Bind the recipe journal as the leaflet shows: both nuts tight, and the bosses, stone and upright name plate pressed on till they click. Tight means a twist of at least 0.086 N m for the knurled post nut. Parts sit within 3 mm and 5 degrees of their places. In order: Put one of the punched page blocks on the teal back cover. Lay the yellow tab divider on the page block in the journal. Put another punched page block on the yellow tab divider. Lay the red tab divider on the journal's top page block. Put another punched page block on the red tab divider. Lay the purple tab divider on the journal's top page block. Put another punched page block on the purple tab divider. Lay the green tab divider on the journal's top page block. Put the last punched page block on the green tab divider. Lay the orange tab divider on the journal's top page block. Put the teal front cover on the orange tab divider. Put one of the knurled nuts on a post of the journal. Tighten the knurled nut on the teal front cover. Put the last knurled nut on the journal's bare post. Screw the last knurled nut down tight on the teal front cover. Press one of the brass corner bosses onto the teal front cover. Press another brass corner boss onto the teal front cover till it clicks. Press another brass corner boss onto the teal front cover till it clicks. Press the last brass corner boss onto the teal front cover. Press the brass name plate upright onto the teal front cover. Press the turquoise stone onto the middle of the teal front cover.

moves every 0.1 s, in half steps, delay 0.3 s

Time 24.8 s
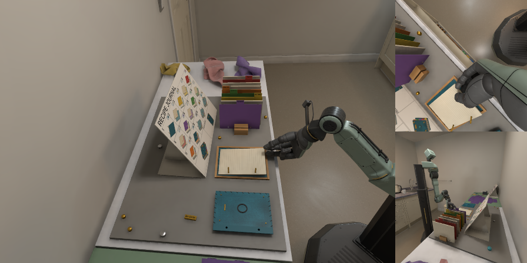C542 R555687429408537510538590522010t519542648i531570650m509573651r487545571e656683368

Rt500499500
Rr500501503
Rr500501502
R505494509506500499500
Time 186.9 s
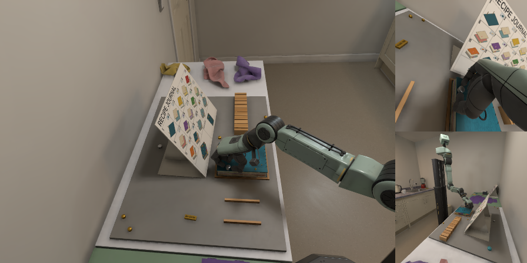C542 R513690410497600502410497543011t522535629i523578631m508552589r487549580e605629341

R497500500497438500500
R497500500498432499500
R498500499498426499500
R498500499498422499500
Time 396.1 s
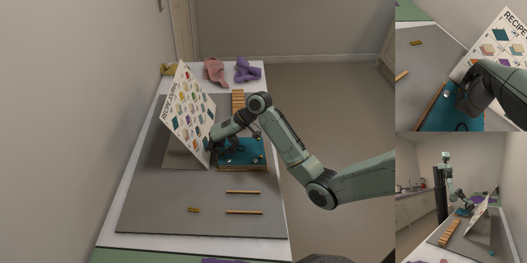C542 R508687426497600500400497507000t522540629i525567631m508552583r487550573e585674370

hold
hold
R500510500t502505498i501495497
R500516500t503512495i502489493
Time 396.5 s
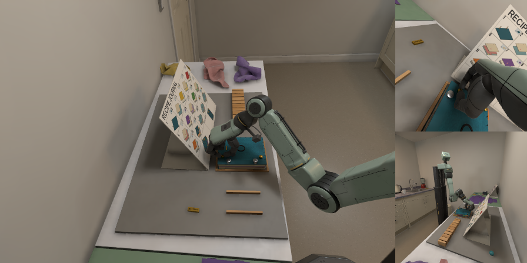C542 R508689425497600500400497507000t522540629i525567631m508552583r487550573e586674368

R500522500t503520491i503482489m500500498r500500499
R500526500t504524488i504479486m500500497r500501497
R498524499t503524488i504478486m500500496
Rm500500496r500501497
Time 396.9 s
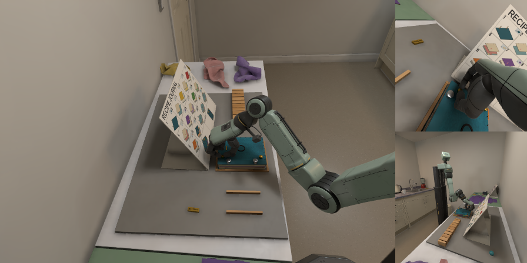C542 R508690425497600500400497507001t522540628i526567630m508552583r487550573e586674368

Rr500501497
Rm500501498
R500522500t503522489i504480487m500501498
R500514500t503518492i504483491r500501498
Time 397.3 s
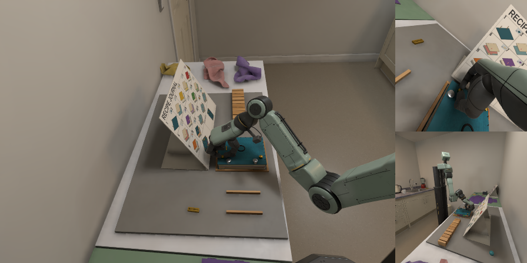C542 R508690425497600501400497507001t522540628i525567630m508552579r487551570e586674368

R500504500t502514494i503487493m500501498
R500494500t502509497i502491496
R498486499t501507497i501493496
R498486499t499506497i496495497
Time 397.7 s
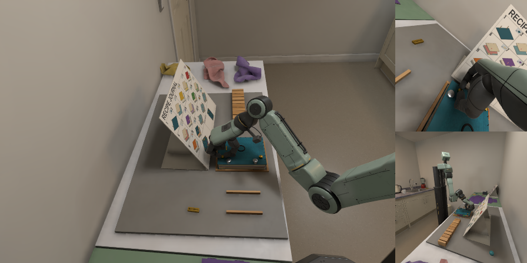C542 R508690425497600500400497507001t522540628i525567630m508553576r487552568e586675368

Rt501505497i499496497m500500501r500499501
Rt501505497i500497498
Rt501504498m500499503r500499503
Ri500498499m500499504r500499503
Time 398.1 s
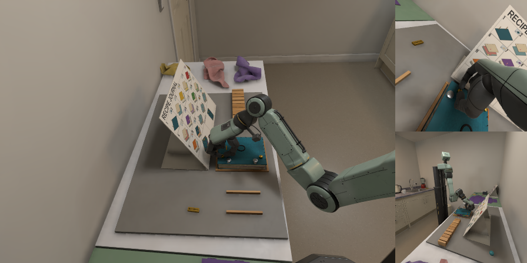C542 R508688425498600500400498507001t522540630i526566631m508554575r487552566e586674369

Rt500501500i500499500r500499503
R501504498t500498501i499503501m500499504r500499504
R500508500t500494501i499510501m500500502r500499506
R500506500t500490502i498515501m500499509r500498508
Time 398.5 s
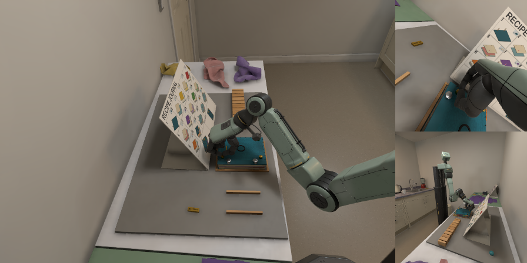C542 R507687425497600500400497507000t523543628i526563629m508553578r487551569e585674369

Ri498513500r500499506
R501490498t500495500i499507500m499500507r500499504
R500482500
R500486500
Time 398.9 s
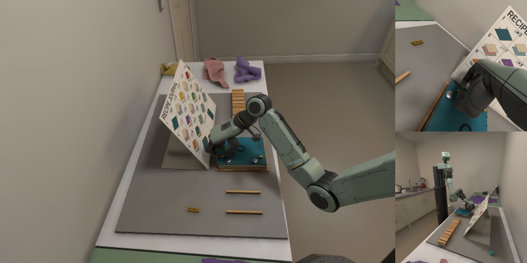C542 R507689425497600500400497507005t523538629i524572631m508553582r487549576e586674369

Rm500500501
R500500500
hold
hold
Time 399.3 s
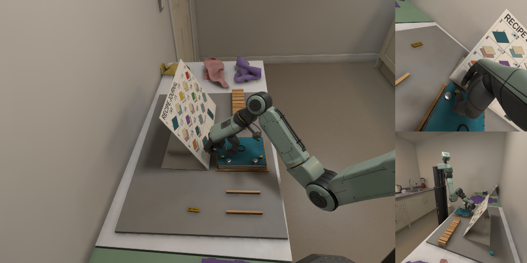C542 R507686425497600500400497507013t523534629i523579630m507552589r487548579e585674370

R500492500e500492500
R500476500e500478500
R501460498e499464502
R501452498e498458503
R500450500e498458503
R500456500e499458502
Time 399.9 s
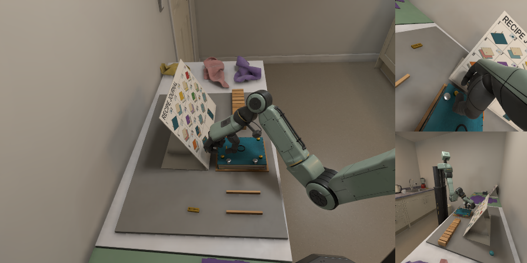C542 R507683425497600500400497507013t523534629i523579631m508552590r487548579e585671370

R500460500e500458500
R500460500e500458500
R500468500e502460497
R500482500e504472495
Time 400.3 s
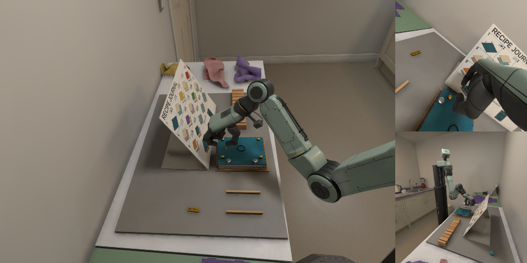C542 R508673425497600500400497507013t523534629i523579631m508552590r487548579e584662370

hold
hold
hold
hold
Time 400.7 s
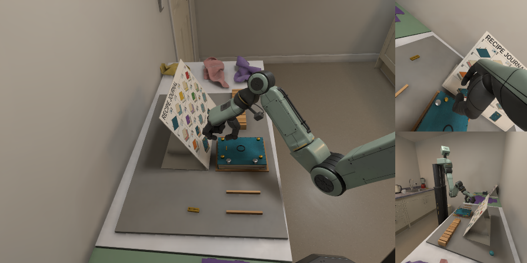C542 R508666425497600500400497507013t523534629i523579631m508552590r487548579e585654370

R500500497
R496502489500508500500
R490508480500518500500
R486512469500528500500
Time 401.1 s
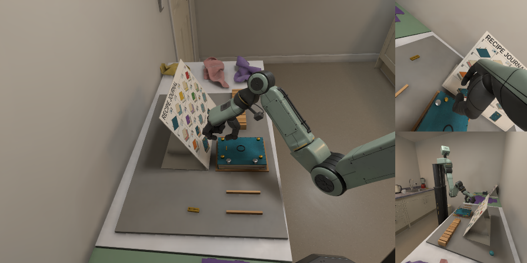C542 R508666425497600500400497507013t523534629i523579631m508552590r487548579e585654370

R484516462500534500500
R482518461502534501500
R481518460502536501500
R482518458500536500500
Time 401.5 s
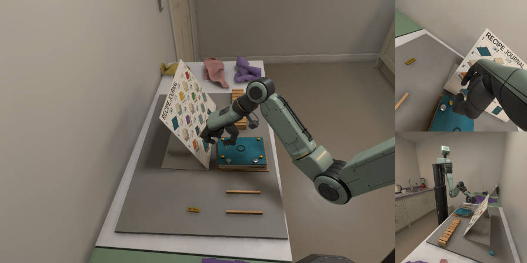C542 R505668420498600500403498524013t523534629i523579631m508552590r487548579e586656364

R482518458500536500500
R481518460500536500500
R481518460501536498500
R481516460501536498500
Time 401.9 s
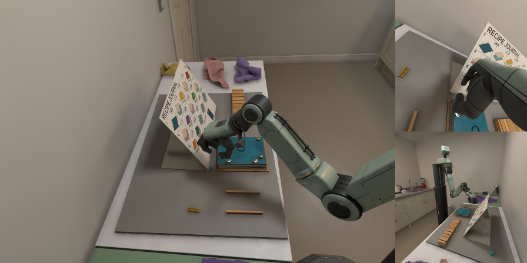C542 R501672411497600501413497549013t523534629i523579631m508552590r487548579e588660354

R481518460500534500500
R481518460500534500500
R482518458500536500500
R482516458500536500500
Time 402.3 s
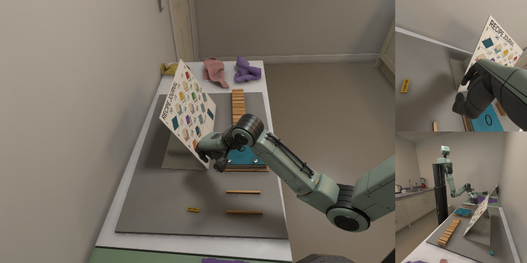C542 R497676402498600502430498572013t523534629i523579631m508552590r487548579e588661347

R481516460500536500500
R481518460500536500500
R481518460500536500500
R481516460500536500500
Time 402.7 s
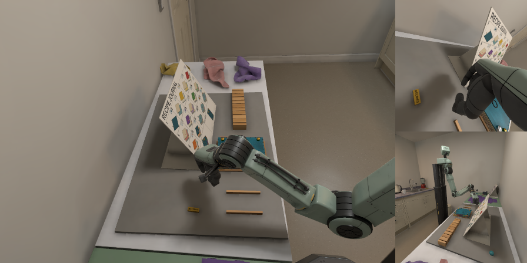C542 R493680393499600502453497588013t523534629i523579631m508552590r487548579e586661342

R481516460501536498500
R481516460500534497500
R482518461498534499500
R481518463500534500500
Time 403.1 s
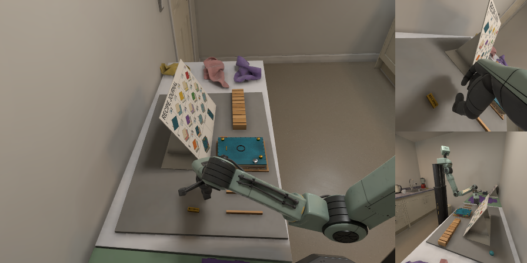C542 R489684384499600503479497598013t523534629i523579631m508552590r487548579e579660338

R481518465500532500500
R488516473498524499500
R493514482498516499500
R496508492
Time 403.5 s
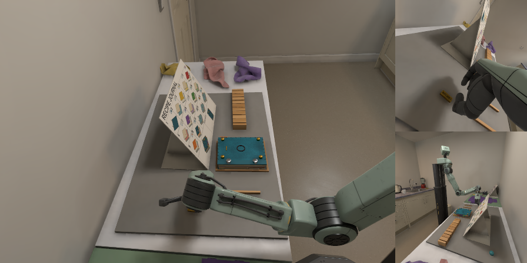C542 R485688375500600504506496600013t523534629i523579631m508552590r487548579e571656335

hold
hold
R493514502500502500500
R488528503
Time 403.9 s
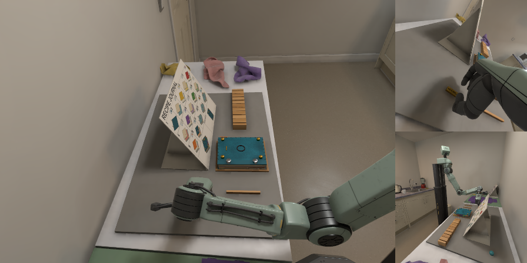C542 R483691372501600503516497599013t523534629i523579631m508552590r487548579e566654334

R488530503499502502500
R490524503499502502500
R494520501
R499516502
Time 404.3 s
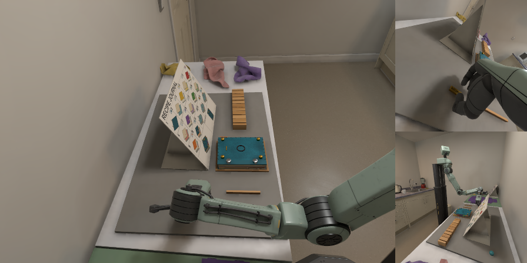C542 R482695372501600503517497598013t523534629i523579631m508552590r487548579e565653334

R500510500
hold
hold
hold
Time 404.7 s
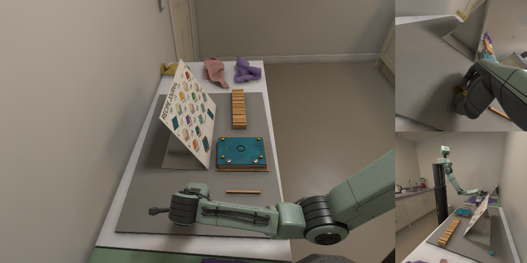C542 R481699373501600503518497598013t523534629i523579631m508552590r487548579e564653334

hold
Rt500502500i500498500
Rt500505500i501495500
hold
Ri500495500
Ri500495500
Ri500495500
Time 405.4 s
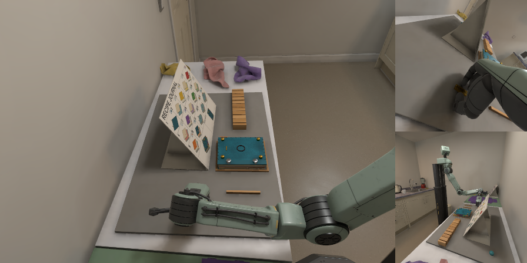C542 R480699373501600503518497598010t523535629i523578631m508552590r487548579e564653334

Rt500501500i501495500
Rt500502500i501495500
Rt500504500i501495500
Rt499500500i500499500
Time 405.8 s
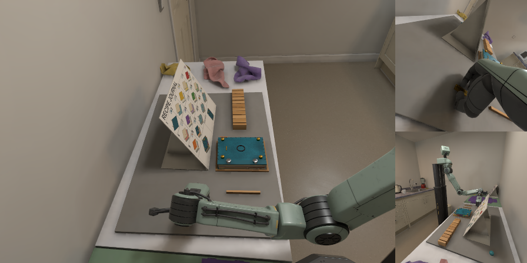C542 R481699373501600503518497598004t523539629i524571631m508552590r487548579e564653334

Rt500501499i500498498m500500498r500500499
Rm500500496r500500497
Rt500504499i500497499r500500496
Rm500500496
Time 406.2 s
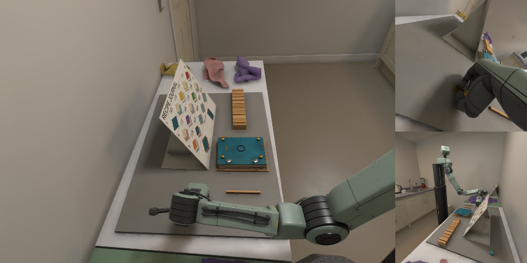C542 R481699373501600503518497598001t522540629i525568632m508552590r487548579e564653334

Rm500500497r500501497
Rm500500497
hold
R500500500
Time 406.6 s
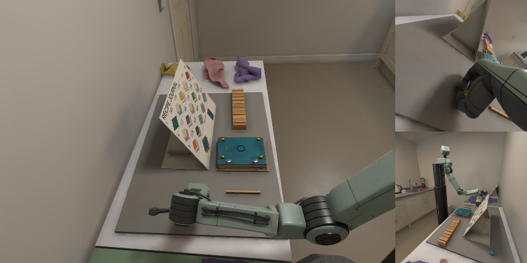C542 R480699373501600503518497598001t522540629i524568631m508552586r487548576e564653334

R500490500
R502478501
R504472508500494500500
R511470516498488499500
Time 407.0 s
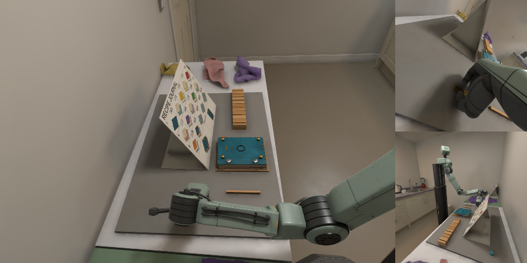C542 R481699373501600502518497598001t522540629i524568631m508552583r487549574e564653334

R518470526497478500500
R525468537497468500500
R528472542498464499500
R527474544500464500500
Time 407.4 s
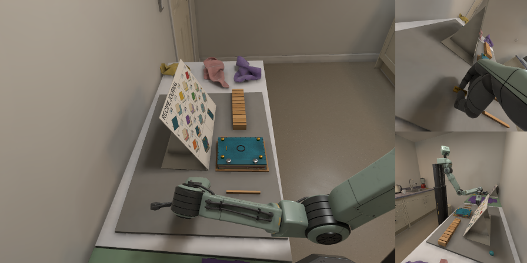C542 R482692375501600502511498599000t522540629i524568631m508552583r487549574e565653335

R526478545500464500500
R525478547500464500500
R525480547500462500500
R525482547500462500500
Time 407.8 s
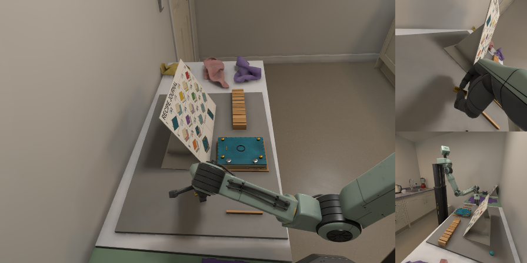C542 R488686384501600500484500599001t522540629i524568632m508552583r487549574e575658338

R523484548500464500500
R523486548500464500500
R525488550502464501500
R524490551502464501500
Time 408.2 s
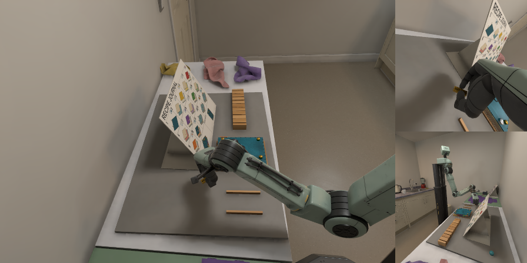C542 R493682395501600500456500590001t522540629i524568632m508552583r487549574e583660342

R524492551502462501500
R524494554502462501500
R524496554502464501500
R523498556502464501500
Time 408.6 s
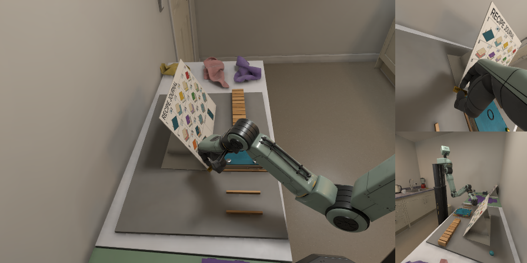C542 R498680406501600501432500574001t522540629i524568632m508552583r487549574e587661346

R524502557502464501500
R526506558499462502500
R526508558499462502500
R526510558499464502500
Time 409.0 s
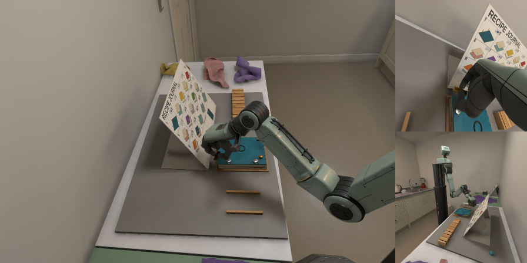C542 R503679418499600502414498551001t522540629i524568632m508552583r487549574e589661353

R526514558500466500500
R526518555500468500500
R521518541499474502500t502503498r500500499
R514516528499484502500
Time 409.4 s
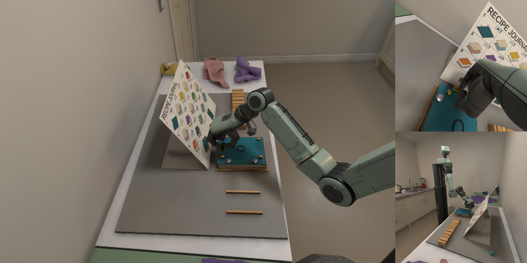C542 R509681431498600501403498525001t522540629i524568632m508552583r487549574e589658363

R506508515500492500500
hold
hold
hold
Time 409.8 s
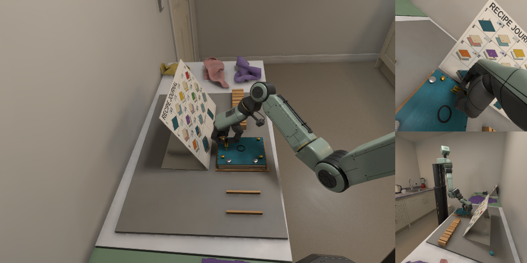C542 R513685439497600500400497508001t523540629i524568632m508552583r487549573e589654372

hold
hold
R497508490500496500500
R497516485500494500500
R495518486500494500500
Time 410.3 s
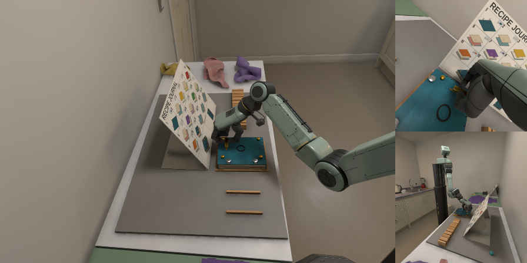C542 R513685440498600500400498507001t523540629i524568632m508552583r487549573e589654373

R496514492500496500500
R500512497500498500500
R501510498t500503499i501497498
hold
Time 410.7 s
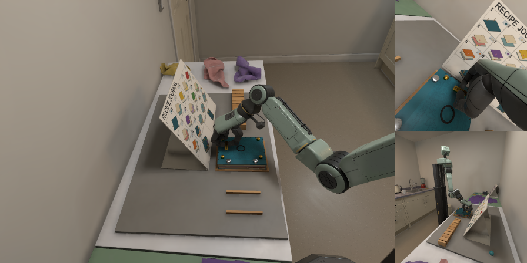C542 R512688437498600500400498504001t523540629i524568632m508552583r487549573e589654372

hold
R500510500t500508497i501492496
R500516500t501515493i503485491m500500499
R500520500t502523488i504479486m500501497r500501498
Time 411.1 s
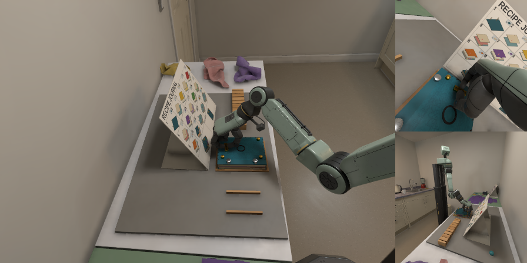C542 R512689437497600500400497503001t523540629i525568631m508552583r487549573e589654371

R500526500i505478486m500500496r500501497
R500530500r500501497
R500534500m500500497r500501497
R500536500m500501497
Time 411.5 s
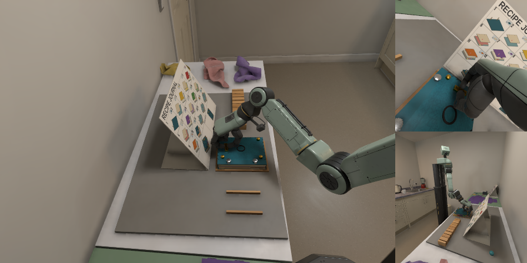C542 R512689437497600501400497503001t523540628i524568631m508553582r487550573e589654371

R500534500
hold
hold
R500522500t502520492i504481489m500501499r500501498
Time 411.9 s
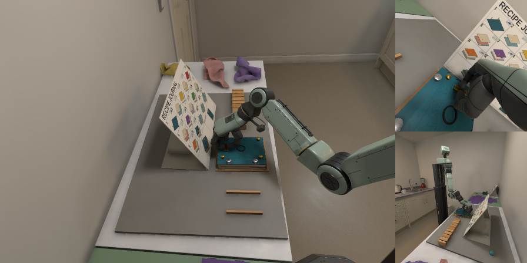C542 R512690437496600501400496503001t523540627i524568631m508553577r487551569e589654371

R500510500t501516494i503485491
R500500500t500511496i502488494m500501498
R500490500t500508498i501492496m500500499
R500490497t499506498i500493497
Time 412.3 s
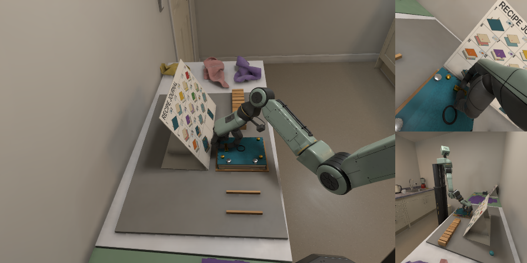C542 R512690437497600501400497503002t523540628i524568631m508554576r487552567e589655371

Rt500505497i501495497m500500501
Rt500504498i501496498r500500501
Rm500499502r500499502
Rt500503498i500497498m500499503r500499503
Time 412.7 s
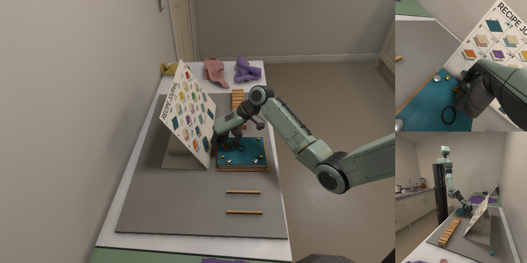C542 R512688437498600500400498503002t523540629i525568631m508554574r487552567e589654371

R500494503m500499504r500499503
R500488503500502500500m500499504r500499503
R502490507500508500500
R504496511500512500500t500503499m500500502r500499502
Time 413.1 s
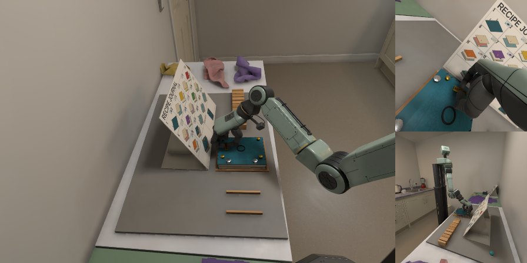C542 R512688437498600500400498503001t523540629i524568631m508554577r487551569e589654371

R503498512500512500500
R501498508500510500500m500500501
Ri500498499m500500501r500500501
R500500500
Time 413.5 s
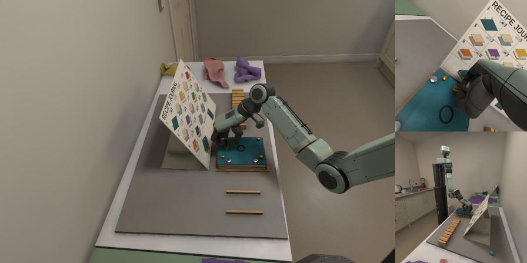C542 R513686439497600500400497509001t523540629i524568631m508553581r487550572e589654372

hold
hold
R499506492500496500500
R497510485500492500500
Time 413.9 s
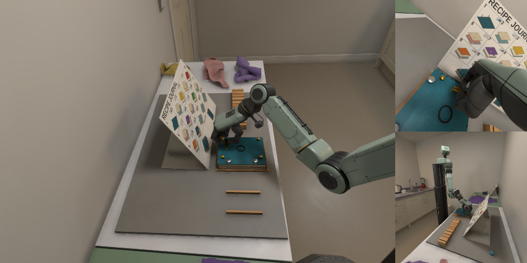C542 R513686439498600500401498512001t522540629i524568631m508553581r487550573e589654371

R497512485500492500500
R499512492
R500512497
R500510500
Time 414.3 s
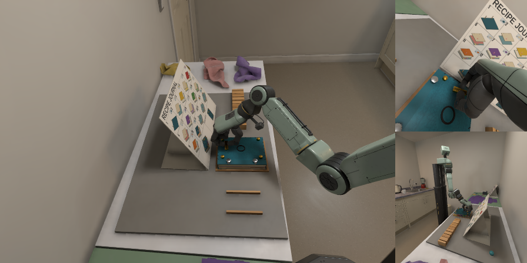C542 R512688437497600500400497509001t522540629i524568631m508553582r487550573e589655371

hold
hold
R500512500t501508497i501493497m500500501
R500518500t502516492i503486492
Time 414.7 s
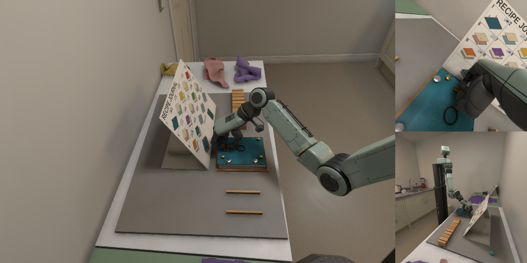C542 R512689437497600500400497508001t522540628i524568631m508553582r487550573e590655370

R501524498t503524488i504479487m500500498r500500498
R501532498t503524487i504479486m500500496r500501497
R501538498t502523489i503478486
R501542498m500500497r500501497
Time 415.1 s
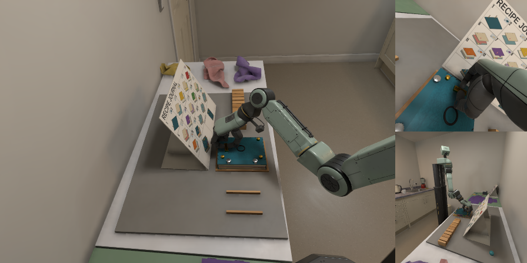C542 R512690437497600501400497508001t523540627i526568631m508553582r487550573e590655370

R501542498m500501498
hold
hold
R501532498t502520492i503481489m500501498r500501499
